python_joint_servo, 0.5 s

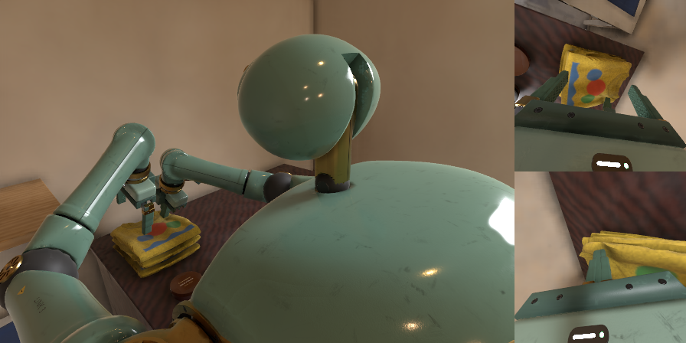R joints 84 4 -52 54 67 -98 -29, 728 -74 69, 51 5 -86, -86 -9 -51, 0. L joints 91 9 -56 81 104 -140 23, 613 52 161, 41 3 -91, 91 6 41, 110. Torso joints 273. Base. Camera -72 265 487, 69 -64 -35, -70 -72 -6
right.servo_j([1.460, 0.074, -0.910, 0.950, 1.174, -1.703, -0.505])
right.gripper.move(0.000)
left.servo_j([1.587, 0.150, -0.983, 1.405, 1.813, -2.441, 0.399])
left.gripper.move(0.110)
torso.move(0.273)
base.move(0.000, 0.000, 0.000)

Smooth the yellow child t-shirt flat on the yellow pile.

right.servo_j([1.492, 0.070, -0.888, 0.959, 1.219, -1.777, -0.478])
right.gripper.move(0.001)
